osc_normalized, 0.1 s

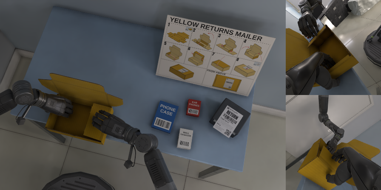R 435 -110 860, 32 53 -78, 0 82 57, 53, tips 15 13 124, 21 81 126, 4 81 125, -13 81 121, -28 82 110. L 452 94 801, 10 8 -99, 1 100 8, 47, tips 15 -16 124, 21 -78 126, 4 -78 125, -12 -78 121, -27 -80 109. Base. Camera 189 -330 2082, 31 7 -95, 24 -97 1

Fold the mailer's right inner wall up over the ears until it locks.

[0.011, 0.011, -0.016, -0.096, -0.019, -0.013, -0.10, 0.000, 0.000, 0.000, 0.000, 0.000, 0.000, 0.000, 0.000, 0.000, 0.000, 0.000, 0.000, 0.000, 0.000, 0.000, 0.000, 0.000, 0.000, 0.000, 0.000, 0.000, -0.14, 0.000, 0.000, 0.000, 0.000, 0.000, 0.000, 0.000, 0.000, 0.000, 0.000, 0.000, 0.000, 0.000, 0.000, 0.000, 0.000, 0.000, 0.000]
